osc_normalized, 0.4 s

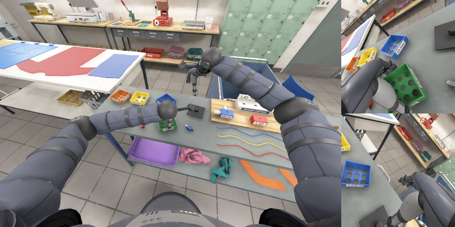R 652 -115 1013, 0 -1 -100, 98 19 -1, 96, tips 15 -12 123, 21 106 124, 4 106 125, -13 107 122, -28 104 102. L 515 18 890, 0 0 -100, -97 -22 0, 96, tips 15 10 123, 21 -103 124, 4 -105 124, -12 -104 121, -28 -102 103. Camera 129 0 1387, 66 0 -75, 0 -100 0

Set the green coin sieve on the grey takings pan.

[0.000, 0.000, 0.000, 0.000, 0.000, 0.000, -1.00, 0.000, 0.000, 0.000, 0.000, 0.000, 0.000, 0.000, 0.000, 0.000, 0.000, 0.000, 0.000, 0.000, 0.000, 0.000, 0.001, -0.002, -0.013, 0.000, 0.000, 0.000, -0.64, -0.001, -0.064, 0.012, 0.000, 0.054, 0.011, 0.000, 0.020, 0.001, 0.001, 0.039, 0.006, 0.005, 0.040, 0.018]
